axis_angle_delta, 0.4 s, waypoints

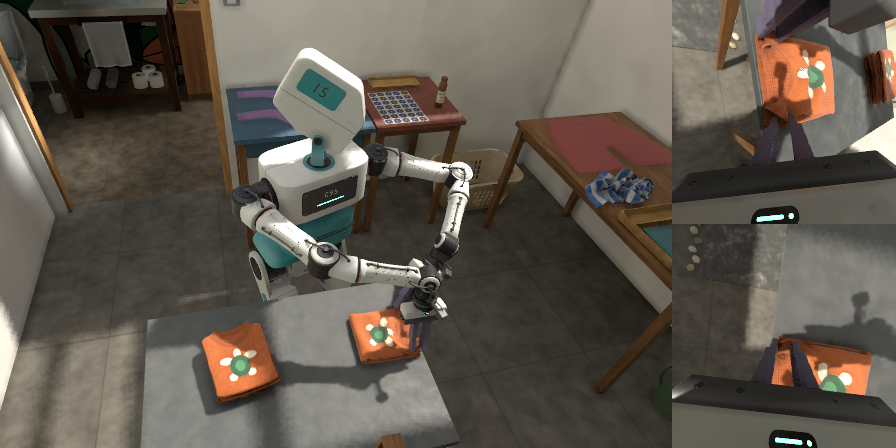R 584 60 837, 21 -11 -97, -33 -94 3, 24. L 434 113 834, 4 -62 -79, -26 -77 59, 20. Base. Camera 1058 -629 2069, -59 43 -68, 54 84 6

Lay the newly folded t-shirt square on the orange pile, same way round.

right position: 0.6 1.3 -0.1; rotation: 0.99 -0.10 -0.03 2.1
left position: 0.1 0.6 0.0; rotation: 0.95 -0.12 -0.28 1.7; gripper: 2.3
base: 0.0 0.0 0.0
